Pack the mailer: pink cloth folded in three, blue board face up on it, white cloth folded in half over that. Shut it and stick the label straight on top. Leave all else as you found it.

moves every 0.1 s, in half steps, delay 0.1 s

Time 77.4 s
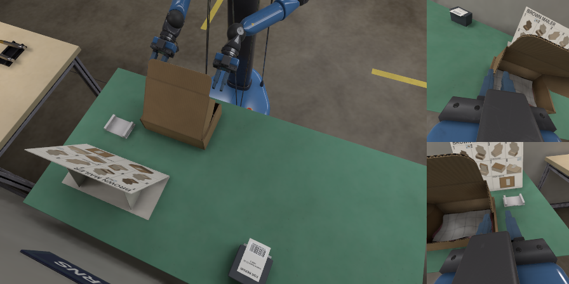C564 R425717442458540418409487540034e465680567 L493713413465540415406482530020e578683508

R473502514520490519506 L509482505517496514503
R471502507520490519500 L509482505519494515500
R469500503523490519506 L509484502519494515500
R465500495523488519500 L509484502520496514500
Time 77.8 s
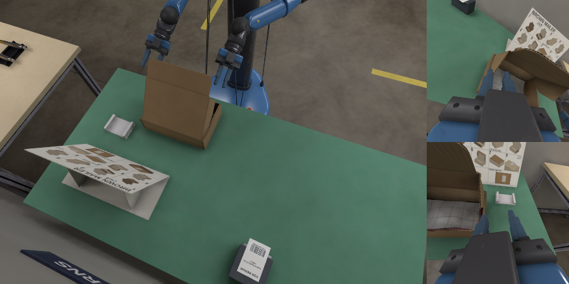C564 R417717445457547423411465528051e470681565 L495708414463548421409465522023e579682511

R462500487523486519507 L509482502520496514503
R458498476524484518500 L509482502521494515500
R456496466526484516507 L509482502523494516500
R453494453527484514500 L507480501522494518500
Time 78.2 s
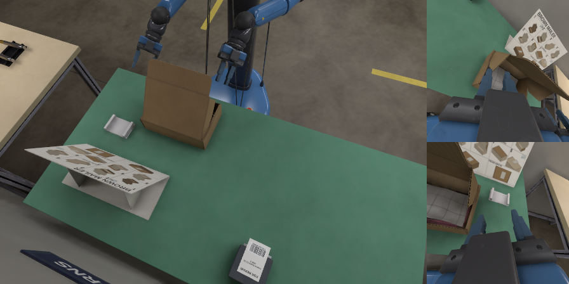C564 R409717441459555427414449510065e468684553 L497704414459556428413452512026e577683513

R453492443527484514507 L506480499522494518504
R455488435525482513500 L504478498524494518500
R459488427524482512507 L503476497526494519500
R467490421524484509500 L501478498526494519500
